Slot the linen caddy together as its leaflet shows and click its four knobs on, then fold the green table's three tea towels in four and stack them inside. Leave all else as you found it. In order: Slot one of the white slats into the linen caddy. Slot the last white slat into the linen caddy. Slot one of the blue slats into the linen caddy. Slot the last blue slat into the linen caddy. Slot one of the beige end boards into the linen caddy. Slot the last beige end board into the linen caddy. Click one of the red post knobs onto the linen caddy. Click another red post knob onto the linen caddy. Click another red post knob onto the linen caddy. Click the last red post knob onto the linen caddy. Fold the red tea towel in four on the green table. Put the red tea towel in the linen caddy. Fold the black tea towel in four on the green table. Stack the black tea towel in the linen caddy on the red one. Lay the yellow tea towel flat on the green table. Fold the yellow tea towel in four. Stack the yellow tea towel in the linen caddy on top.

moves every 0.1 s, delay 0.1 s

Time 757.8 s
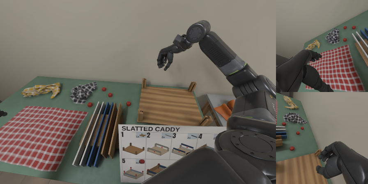C546 R533578373491599492438500578020t515529624i521564625m504564625r488565622l472567609e603566311 L377580285500600500525500403096t515512623i521394624m504394625r487393622l472396602e364555188 E475545

R477502500502496498500e491488510
R480501500502497497500e491489509
R483501500502497497500e492489508
R485501501502497497500e495487506
R488500501502498498500e495488505
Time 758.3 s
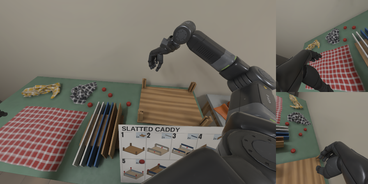C546 R521579374497600495432501573020t515529624i521564625m504564625r488565622l472567609e599560316 L377580285500600500525500403096t515512623i521394624m504394625r487393622l472396602e364555188 E475545

R490499500502498498500e496489504
R492499500502498498500e497491503
R494500500501499498500e496493504
R496499500501499498500e497495503
R498499500e498496502
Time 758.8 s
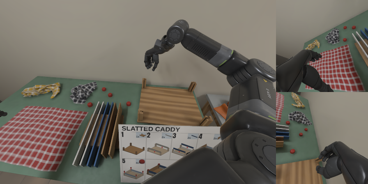C546 R516579375501600498430502571020t515529624i521564625m504564625r488565622l472567609e596555319 L377580285500600500525500403096t515512623i521394624m504394625r487393622l472396602e364555188 E475545

R499499500e499497499
hold
hold
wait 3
R502500499
hold
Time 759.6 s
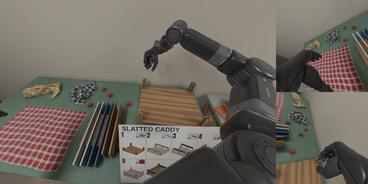C546 R516580375502600499429503570020t515529624i521564625m504564625r488565622l472567609e596554319 L377581285500600500525500403096t515512623i521394624m504394625r487393622l472396602e364555188 E475545

R501499499
hold
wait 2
R495501499500499500500
R485505499500498500500
R472511498500496501500e485500511 Le500501500
